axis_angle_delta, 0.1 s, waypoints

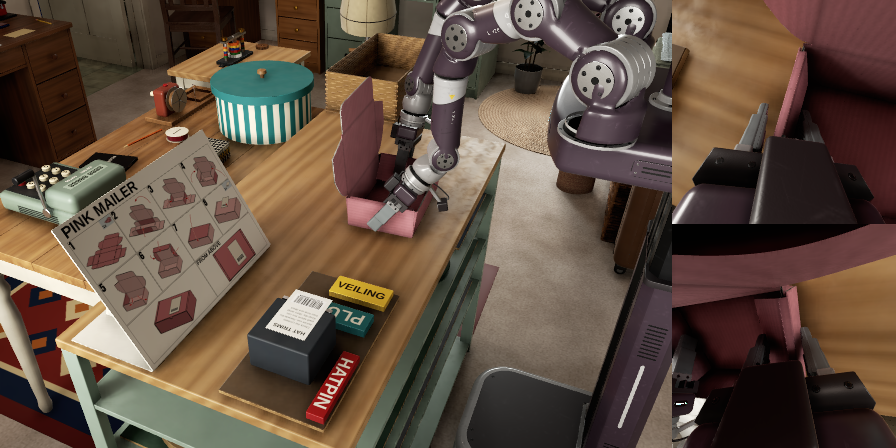R 504 -103 909, 9 21 -97, 8 -98 -20, 46. L 483 125 891, 57 26 -78, 19 -97 -18, 44. Base. Camera 57 1255 1689, 35 -75 -56, -91 -42 0

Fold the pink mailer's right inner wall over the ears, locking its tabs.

right position: 0.0 0.0 -0.1; rotation: -0.63 -0.78 -0.08 5.8; gripper: 4.6
left position: 0.2 0.1 -0.6; rotation: 0.25 -0.90 0.35 1.8; gripper: 4.4
base: 0.1 0.0 0.0
